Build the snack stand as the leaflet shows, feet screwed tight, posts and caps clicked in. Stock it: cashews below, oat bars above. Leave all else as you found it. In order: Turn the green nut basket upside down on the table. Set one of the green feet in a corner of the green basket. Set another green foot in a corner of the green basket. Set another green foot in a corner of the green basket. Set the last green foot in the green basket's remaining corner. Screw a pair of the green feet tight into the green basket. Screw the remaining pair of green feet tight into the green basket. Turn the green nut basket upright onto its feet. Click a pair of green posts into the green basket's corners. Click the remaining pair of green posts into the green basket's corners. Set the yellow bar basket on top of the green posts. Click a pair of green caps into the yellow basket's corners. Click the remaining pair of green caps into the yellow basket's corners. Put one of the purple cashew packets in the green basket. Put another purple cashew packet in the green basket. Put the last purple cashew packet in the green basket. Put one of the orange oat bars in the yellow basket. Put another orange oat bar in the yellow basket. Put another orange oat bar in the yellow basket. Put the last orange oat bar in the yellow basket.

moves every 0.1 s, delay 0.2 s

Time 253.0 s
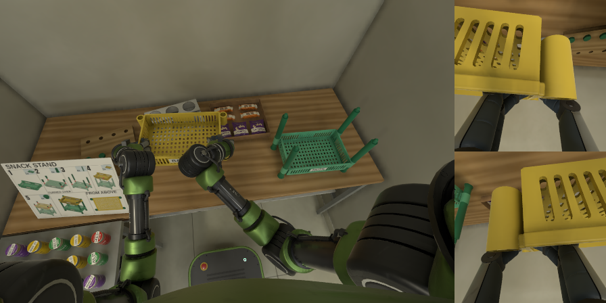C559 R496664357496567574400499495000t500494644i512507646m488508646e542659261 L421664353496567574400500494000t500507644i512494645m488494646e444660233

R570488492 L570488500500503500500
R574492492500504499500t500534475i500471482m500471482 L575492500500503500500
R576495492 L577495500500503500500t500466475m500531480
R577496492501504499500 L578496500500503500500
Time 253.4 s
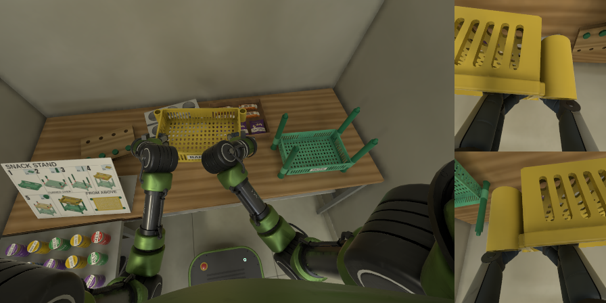C559 R516659355498567574400499498000t500494644i512507646m488508646e551660254 L442659354498567574400500497000t500507644i512494645m488494646e444660238

R577497491 L578497500500504500500
R577497491501504500500 L578497499
R577496491 L578497499500504499500
R577496491501504500500 L578497499
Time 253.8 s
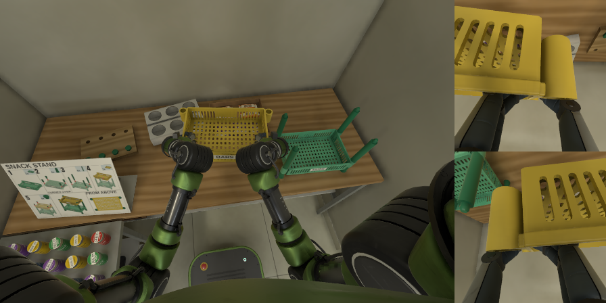C559 R540658354500567574400499501000t500494644i512507646m488507646e557659242 L466658355500567574400499501000t500507644i512494645m488494646e449659245

R576496491 L578497500500503499500
R576496491500504499500 L577497500500503500500
R576496491500504499500 L577496500500504500500
R576496492 L578496500500504500500
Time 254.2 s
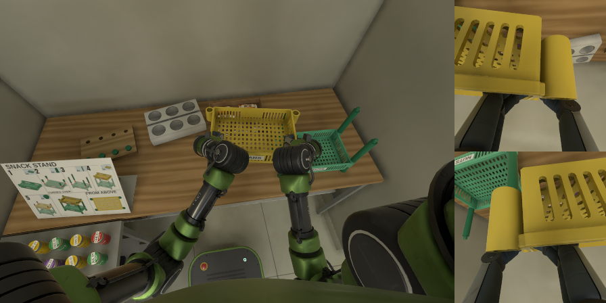C559 R565657352502567574400499504000t500494644i512507646m488507646e553658234 L491657355503567574400500504000t500507644i512494645m488494646e459657254

R576496492501504499500 L578496500
R577496492 L578497499500503499500
R576497491501504499500 L578496499500504499500
R576497491 L578496500
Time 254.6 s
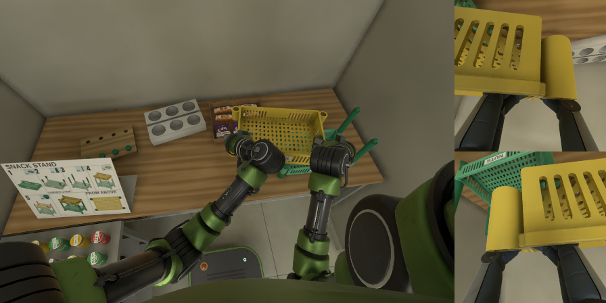C559 R589657350505567574400499508000t500494644i512507646m488507646e547658237 L515657356505567574400500507000t500507644i512494645m488494646e472651261

R576496491500504500500 L578496500500504500500
R576496491500504500500 L578496500
R574496491 L576496500500504500500
R566496492500503499500t500533476i500470481m500471481 L568496500
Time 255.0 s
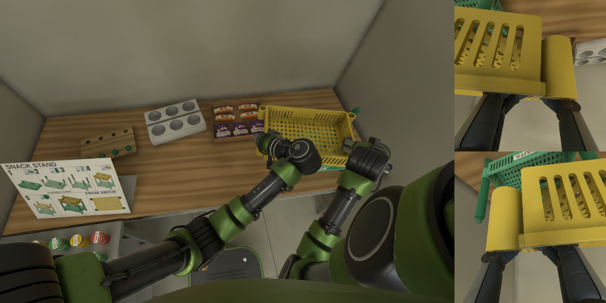C559 R614656348508567574401499511000t500494644i512507646m488507646e549660248 L540656356507567574401500510000t500507644i512494645m488494646e488642266

R554496493 L556496499500503499500
R535497495500502499500 L536497499
hold
hold
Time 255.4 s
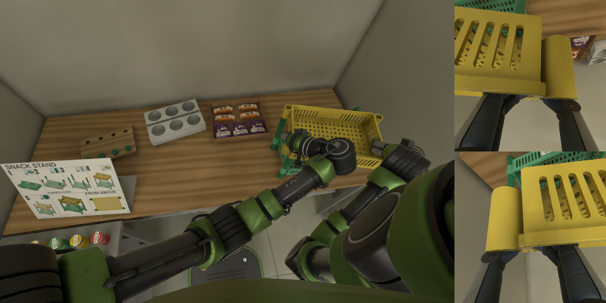C559 R634655346510567573401500514000t500494644i512507646m488507646e556659257 L561655356509567574401499513000t500507644i512494645m488494646e500631269

R499498498
hold
hold
Li500526484m500531479 B499497503
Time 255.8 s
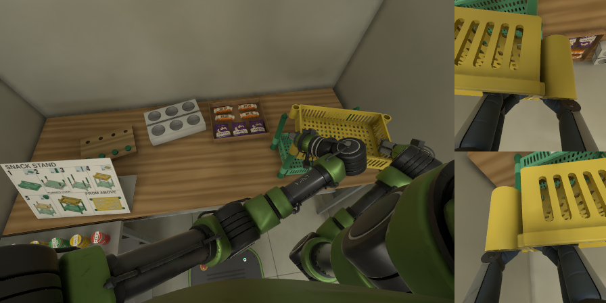C559 R638655346511567573401500514000t500494644i512507646m488507646e557659257 L564655356510567573401500514000t500507644i512494645m488494646e502630270

B496489511
B492476523
B489465534
B486457541
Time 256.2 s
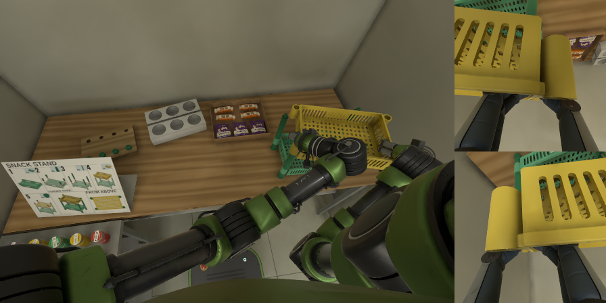C559 R639655345511567573401500515000t500494644i512507646m488507646e561659257 L565655356511567573401500514000t500507644i512494645m488494646e505630269

B484452545
B484451547
B486454545
B488461538
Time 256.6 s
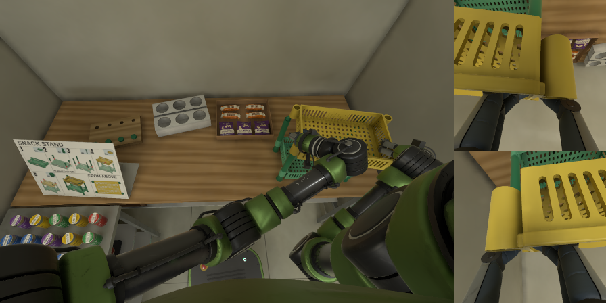C559 R638655346511567573401500515000t500494644i512507646m488507646e560659258 L565655356510567573401500514000t500507644i512494645m488494646e504630269

B491470529
B494482518
hold
hold
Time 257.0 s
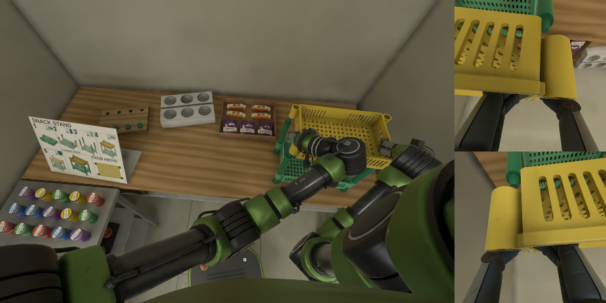C559 R637655346511567573401500514000t500494644i512507646m488507646e556659258 L563655356510567573401500514000t500507644i512494645m488494646e500631270

hold
hold
hold
hold
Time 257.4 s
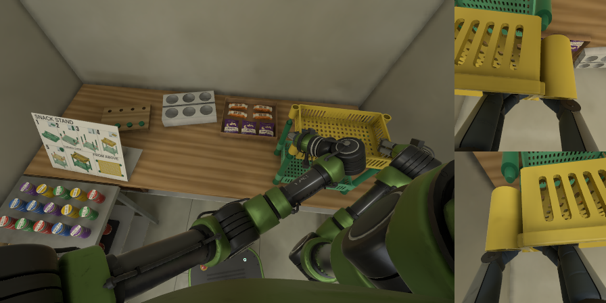C559 R638654346511567573401500514000t500494644i512507646m488507646e558659257 L564655356511567573401500514000t500507644i512494645m488494646e502631270

hold
hold
hold
R497503502501500500500 L497504503
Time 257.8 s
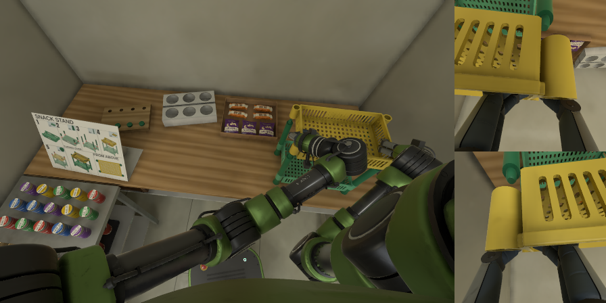C559 R638655346511567573401500515000t500494644i512507646m488507646e557659257 L564655356510567573401500514000t500507644i512494645m488494646e501630270

R499510506t500533478m500471481 L500510506501500500500
R502517510502500500500 L502517510502500500500
R504521512 L504520513
R503523510502500500500 L503522512502500499500
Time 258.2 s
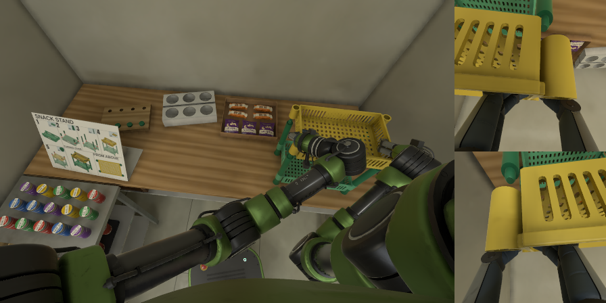C559 R638657347511567574401500514000t500494645i512507646m488507646e558659257 L565657357510567574401500514000t500507644i512494645m488495646e502630270

R501522507 L501521509
R499519504 L499519505
R498515501 L498516502
R498512500 L498513500
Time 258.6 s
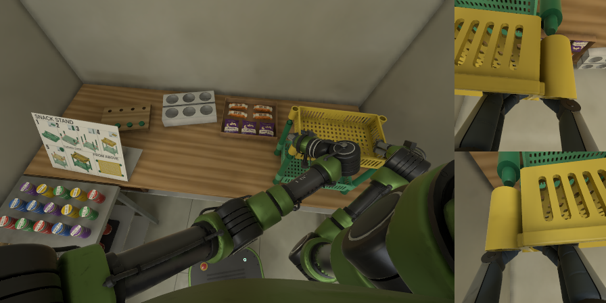C559 R639664350511566575401500514000t500494645i512507646m488507646e556659257 L566664360511565575401500514000t500507644i512494645m488494646e503628271

R498511499 L498511500
R498509499 L499508500
R498508499 L498507500
hold
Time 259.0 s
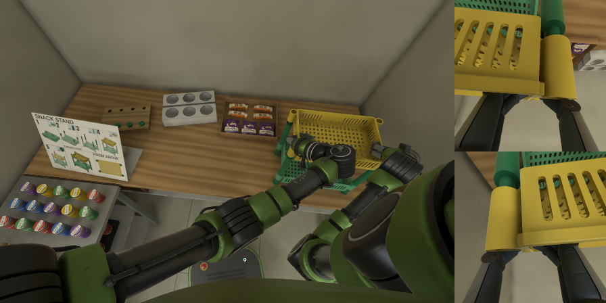C559 R640668351511566575401500514000t500494645i512507646m488507646e556659256 L566668361511565575401500514000t500507644i512494645m488494646e503628272

hold
hold
hold
R498501499t500529482i500474484m500474484 L498501501t500470480i500522488m500528482
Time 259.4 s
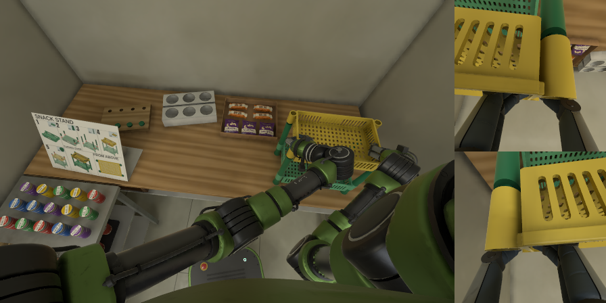C559 R640670351511566575401500514000t500494645i512507646m488507645e555660256 L566669361511565575401500514000t500507644i512494645m488494646e503628272

R498503499t500524487i500478487m500478487 L498503501t500475485i500518491m500525486
R498505499t500521489i500480489m500480489 L498505501t500478487i500516492m500522487
R498505499t500519491i500482490m500482490 L498506500t500480489i500514494m500520489
R498505499t500517492i500483491m500484491 L498505500t500481490i500512494m500519489
R498505499t500513494i500488494m500488494 L498505499t500486493i500509496m500514493
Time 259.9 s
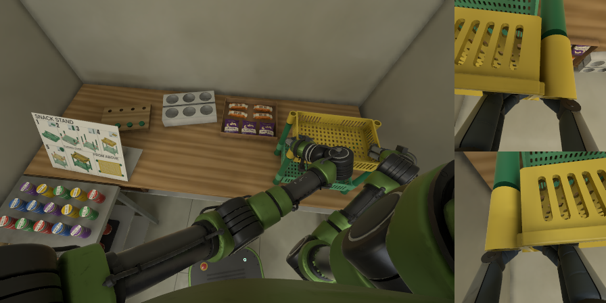C559 R640671351511566575401500514000t500493645i512507646m488507646e555660255 L566671361511565575401500514000t500508644i512494645m488494646e503627272

Rt500505498i500496498m500496498 Lt500495498i500503499m500505498
Rt500499500i500501500m500501500 Lt500501500i500499500m500499500
Rt500498500i500502500m500502500 Lt500502500i500498500m500498500
Rt500497500i500503500m500503500 Lt500503500i500497500m500497500
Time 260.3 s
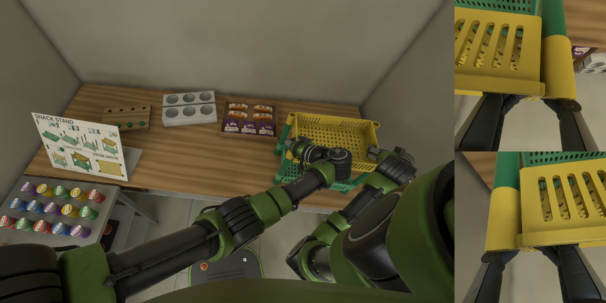C559 R639672351511565575401500514000t500492645i512508646m488508646e555660255 L566672361511565575401500514000t500509645i512493646m488494647e503627272

Rt500497499i500504500m500504500 L498500500t500504500i500496500m500496500
Rt500487499i500512500m500512500 Lt500512500i500488500m500486500
Rt500486500i500512501m500512501 Li500487501
Rt500490500 Lm500490500
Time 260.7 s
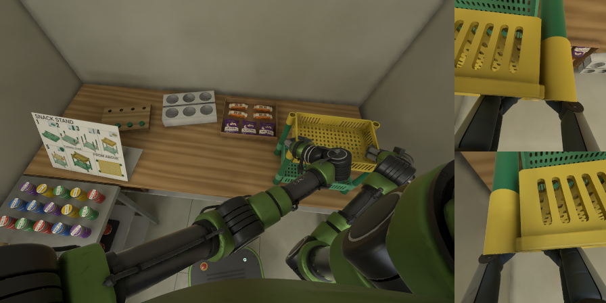C559 R639673351511566575401500514007t500488645i512512646m488512646e554660255 L566673361511565575401500514007t500513645i512489646m488489647e503627272

Ri500505500 Lt500504500
Rt500499500
hold
R499498498 L499498497
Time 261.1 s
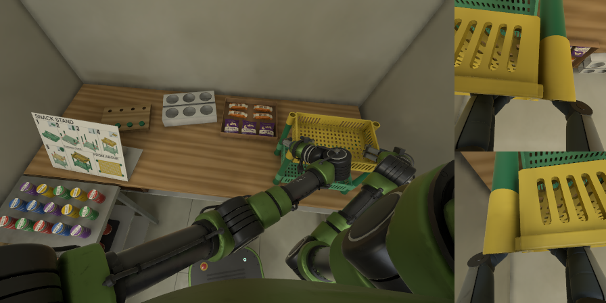C559 R639673351511566575401500514030t500476645i512523646m488522647e555660255 L566673361511565575401500514029t500524645i512478647m488478647e503627272

R498491491 L498492490
R496483482t500496500i500504500m500505500 L496484481
R492474472t500493500i500507500m500508500 L492474470
R485468468501498499500 L486466461500501500500
R467469479502492498500m500504500 L471464457500503499500
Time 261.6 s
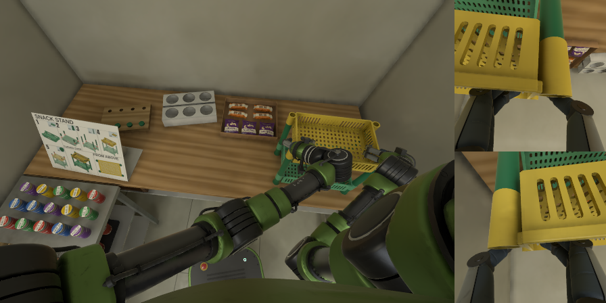C559 R639670348511566575401500514034t500474645i512525646m488525647e553660253 L565670358511565575401500514030t500524645i512478647m488477647e501631269

R448473495502486496500 L455466455500505498500
R433477510502481494500 L439475455501506498500
R424479518501478493500 L430485455502505498500
R421481522499476491500 L425498460502502498500
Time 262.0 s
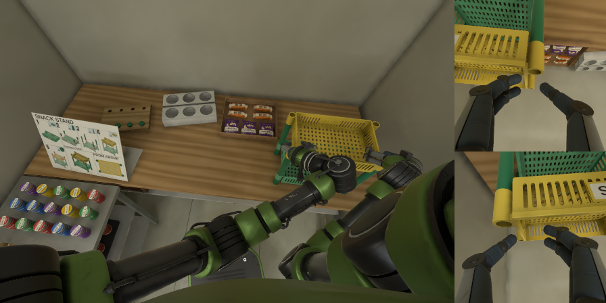C559 R628661343506564577400502506044t500469645i512530646m488530647e546659248 L557659345515565574402502518030t500524645i512478647m488477647e488644260

R421483523498476490500 L422506467502499498500
R421486524496475488500 L419510475502496499500
R421488525494475486500 L417509480502495500500
R420492526491474485500 L416506483501495501500
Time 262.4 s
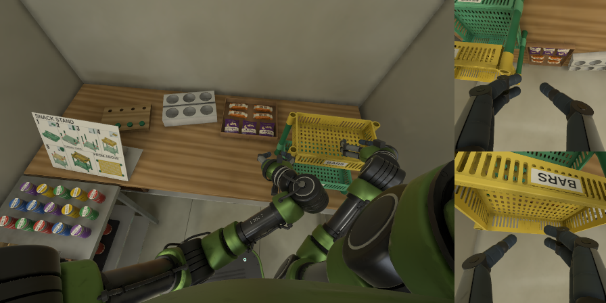C559 R604655350493565575403512480044t500469645i512530646m488530647e544659241 L534658333518564575402504521030t500524645i512478647m488477647e468655249

R420497527489473484500 L415504484501495501500
R420503527487473484500 L415503482500496502500
R420509528486473483500 L416502480499497502500
R421515528485473483500 L417502477499498502500
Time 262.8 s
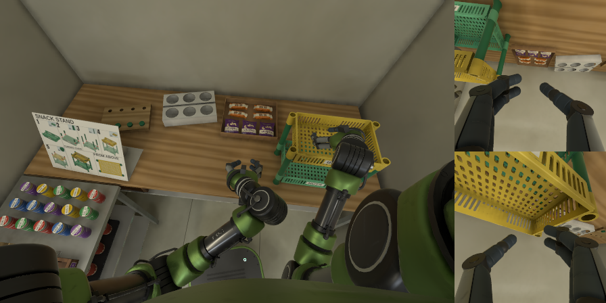C559 R578653358485575565416524452044t500469645i512530646m488530647e549659243 L507660327515563577401503516030t500524645i512478647m488477647e447660239

R423521529484473484500 L420503475498499502500
R425526528484474485500 L429504475499499502500
R426530528484475487500 L442504477499499502500
R427533528485476488500 L463503484
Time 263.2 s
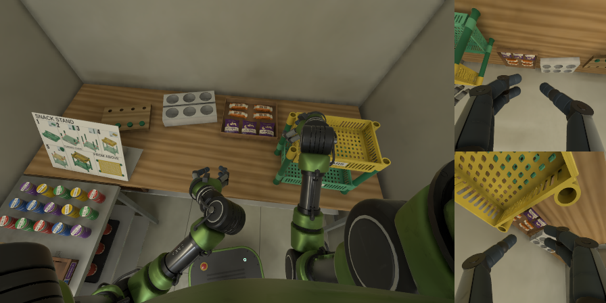C559 R553659367484587546439528426044t500469645i512530646m488530647e552660256 L481661320512564576401502514030t500524645i512478647m488477647e428658223

R429535528485476489500
R430538528486477490500
R431539528487478491500
R431539528489479492500
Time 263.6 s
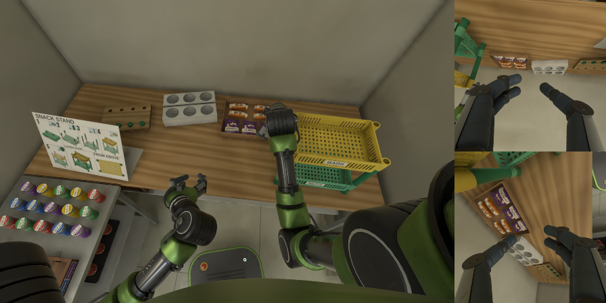C559 R530670376487596526465520409044t500469645i512530646m488530647e548658271 L469662316511565575401501514030t500524645i512478647m488477647e422655216

R431539527490480493500
R431539527491481494500
R430539527491481494500
R431539528492482495500
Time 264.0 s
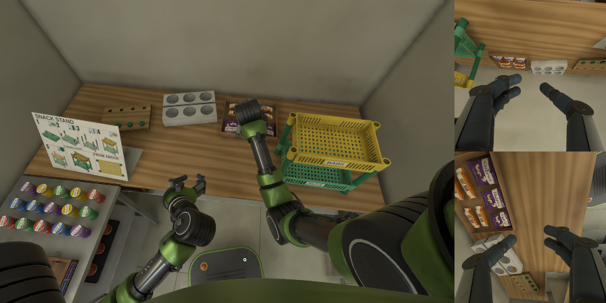C559 R508683384493599511489510401044t500469645i512530646m488530647e539653285 L469663315511565575401500514030t500524645i512478647m488477647e421655215

R432537528493482496500
R440533524494485497500
R450526520496488498500
R469517512498492499500
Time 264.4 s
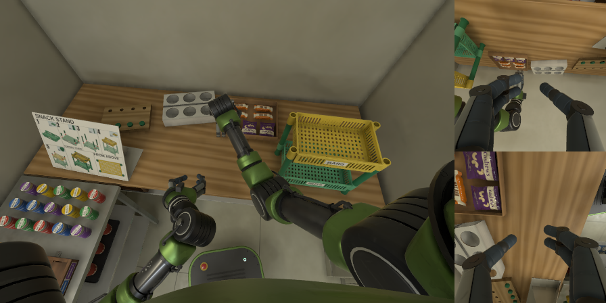C559 R485696393498600500510500400044t500469645i512530646m488530647e527642300 L469663315510565575401500514030t500524645i512478647m488477647e422655215

R485508506
hold
hold
hold
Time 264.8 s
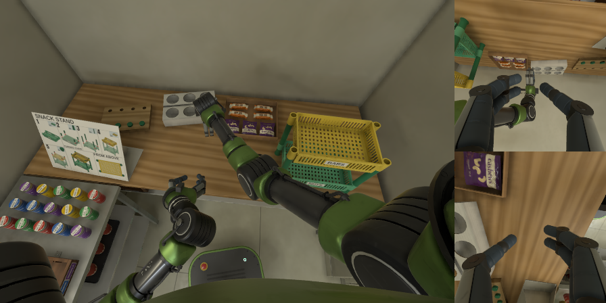C559 R475702397500600497519497402044t500469645i512530646m488530647e522636306 L470663315511565575401500514030t500524645i512478647m488477647e422655215

hold
hold
hold
B504501504
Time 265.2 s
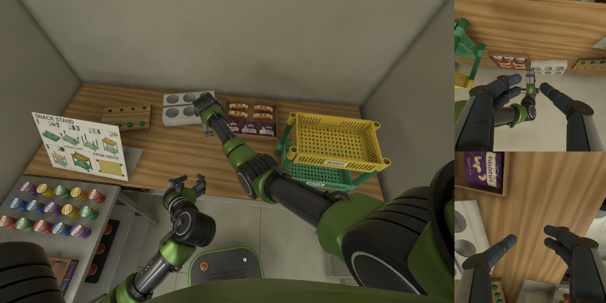C559 R475702397500600497519497402044t500469645i512530646m488530647e521636307 L469663315511565575401500514030t500524645i512478647m488477647e422655215

B512504510
B522507518
L498501502 B530510524
B537512531
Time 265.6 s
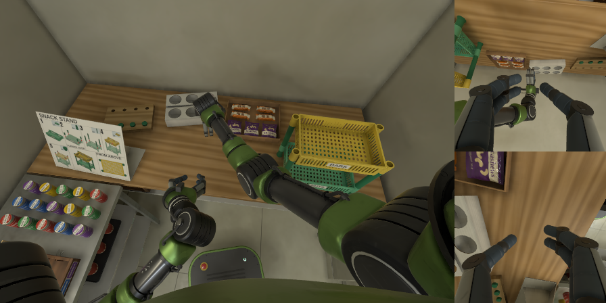C559 R474701398499600498519498402044t500469645i512530646m488530647e520636309 L469662316510565576401500514030t500524645i512478647m488477647e420655218

B543514536
B548516541
R499499499 B552518544
B554519546
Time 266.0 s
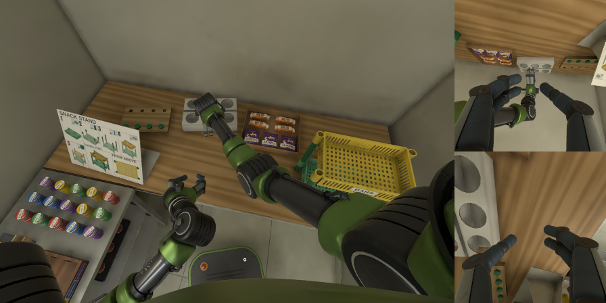C559 R475702397500600497519497402044t500469645i512530646m488530647e521636307 L469663315510565575401500514030t500524645i512478647m488477647e421655215

B555519547
B555519547
B553519545
B550517542
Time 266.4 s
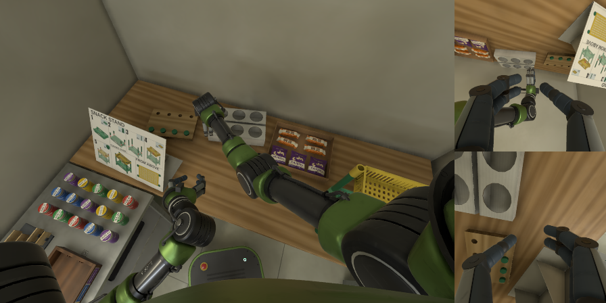C559 R475702397500600497519497402044t500469645i512530646m488530647e521636306 L469663315511565575401500514030t500524645i512478647m488477647e421655215

B546515539
B540513534
B533511528
B525508521
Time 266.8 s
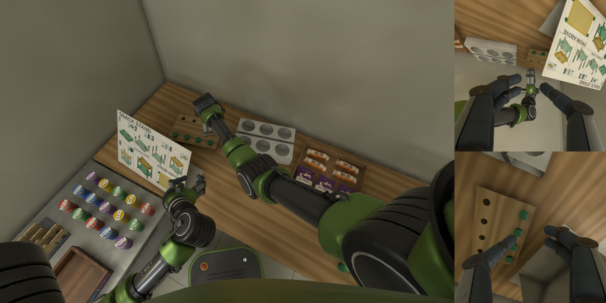C559 R475702396500600497519497402044t500469645i512530646m488530647e522636305 L469663314511565575401501514030t500524645i512478647m488477647e422655214

B517506515
B508503507
hold
hold
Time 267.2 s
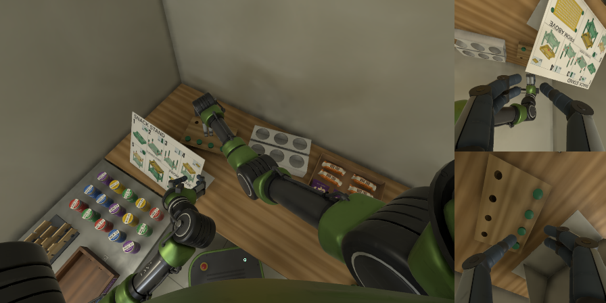C559 R475702396500600497519497402044t500469645i512530646m488530647e522636305 L470663314511565575401501514030t500524645i512478647m488477647e422654214

hold
hold
hold
hold
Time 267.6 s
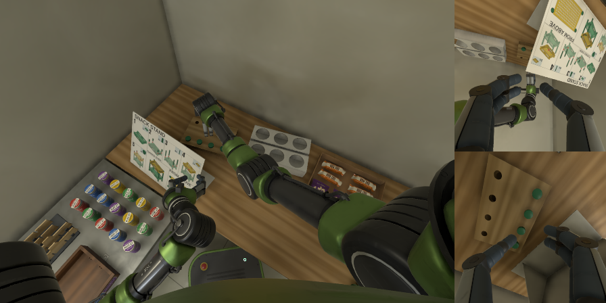C559 R475701397500600497519497402044t500469645i512530646m488530647e521636307 L469662315511565575401500514030t500524645i512478647m488477647e421655216

hold
hold
hold
hold
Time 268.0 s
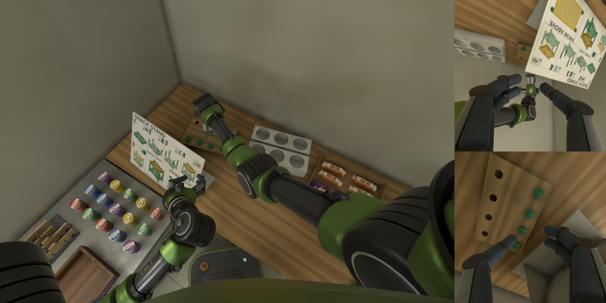C559 R475702397500600497519497402044t500469645i512530646m488530647e522636306 L469663315511565575401500514030t500524645i512478647m488477647e422655215

hold
hold
hold
R501502499 L501502499
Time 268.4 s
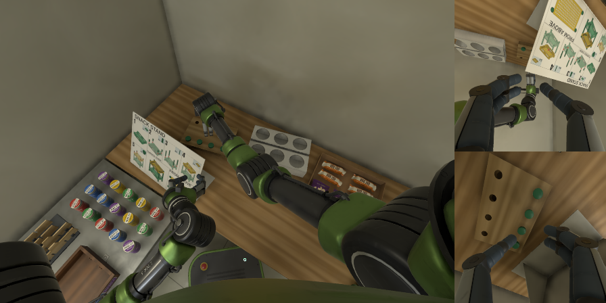C559 R475702397500600497519497402044t500469645i512530646m488530647e521636307 L469663315511565575401500514030t500524645i512478647m488477647e421655215

R501508498e500508501 L501508498e501509500
R501517498e500517501 L501517498e501518500
R501526498e499524501 L501526499e500525499
R500531499e499525502 L501532499e500527499
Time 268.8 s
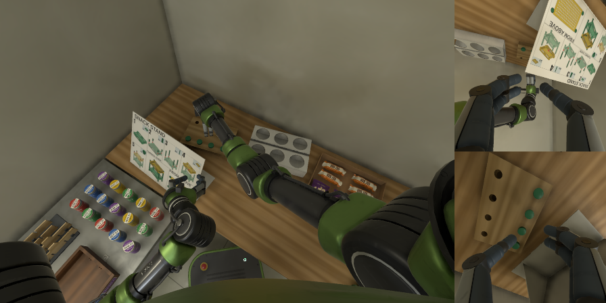C559 R475702397500600497519497402044t500469645i512530646m488530647e521636307 L469663315511565575401500514030t500524645i512478647m488477647e421655215

R500530500e499526502 L500531499e500527499
R501529500e499527502 L500530499e500528499
R501528499e500528501 L501528499e501529500
R501527499e500528501 L501527499e501529500
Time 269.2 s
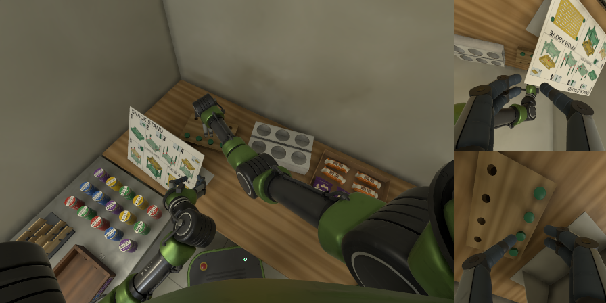C559 R475703397500600497519497402044t500469645i512530646m488530647e521635307 L469664315511565575401500514030t500524645i512478647m488477647e421654215

R501528499e500528501 L501528499e501529500
R501527499e500528501 L501527499e501529500
R501523499e500528500 L501524499e502529501
R500515499e500523500 L501516499e503524502
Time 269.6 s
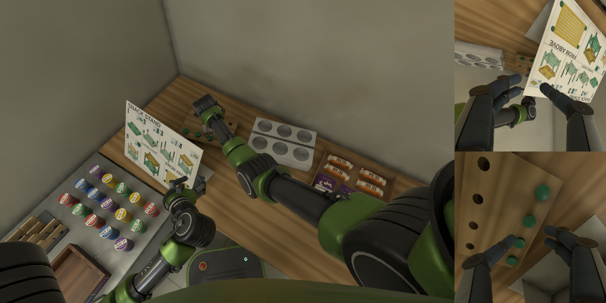C559 R475703397500600497519497402044t500469645i512530646m488530647e521635307 L469664315511565575401500514030t500524645i512478647m488477647e421654215

hold
hold
R501500499
hold
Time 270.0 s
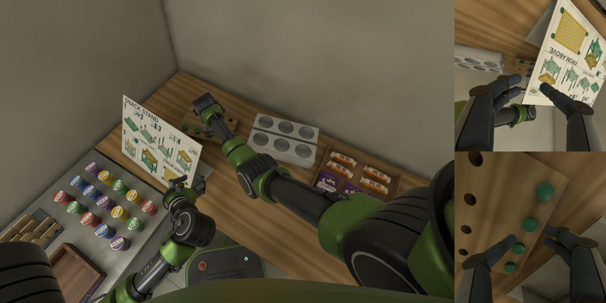C559 R475701397500600497519497402044t500469645i512530646m488530647e521636306 L469662315511565575401500514030t500524645i512478647m488477647e421655215

hold
R501500499
R503505500
R504510501
R505518501500500499500
R504523501t500504500i500496500m500495500
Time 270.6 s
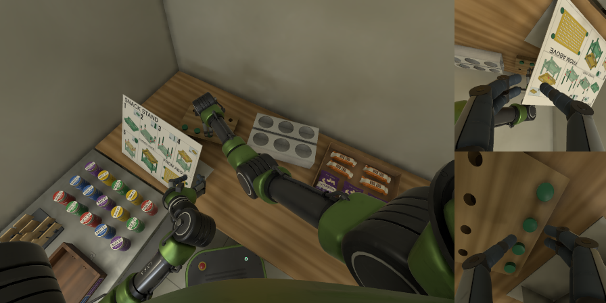C559 R475702397500600497519497402044t500469645i512530646m488530647e521636307 L469663315511565575401500514030t500524645i512478647m488477647e421655215

R503522500t500505500i500495500
R502518500m500494500
R502511499t500504500i500495500m500494500
Rt500504500i500495500m500494500
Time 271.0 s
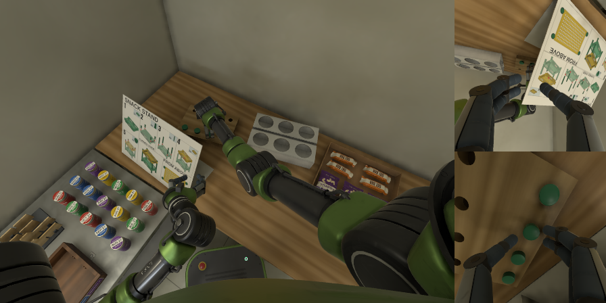C559 R476709398501600497519497402037t500473645i512526646m488526647e521634309 L469663315511565575401500514030t500524645i512478647m488477647e421655215

Rt500504500i500495500m500494500
Rt500504500i500495500m500494500
Rt500504500i500495500m500499499
Rt500504500i500495500m500500499
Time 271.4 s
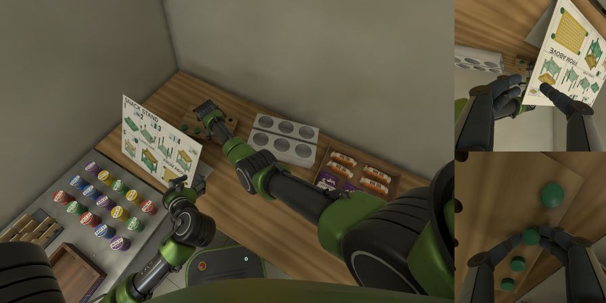C559 R476711398501600497519497402026t500478645i512520646m488520647e521634309 L469663315511565575401500514030t500524645i512478647m488477647e421655215

Rt500503499i500498499m500495498
Rt500509497i500494498m500490498
Rt500515494i500489496m500485496
R500499499t500511496i500491497m500489497
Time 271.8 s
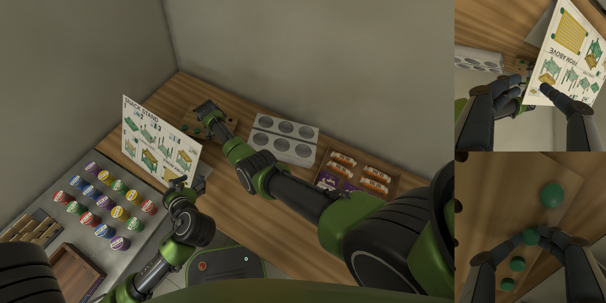C559 R476711398501600497519497402023t500479645i512519647m488519646e521634309 L469663315511565575401500514030t500524645i512478647m488477647e421655215

R500493499
R500485499
R501479499
R501477499
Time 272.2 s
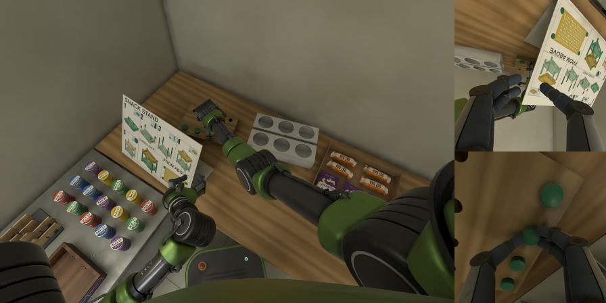C559 R476710397501600497519497402021t500480645i512518646m488518647e521634308 L469663315511565575401500514030t500524645i512478647m488477647e421655215

R501483499
hold
hold
hold
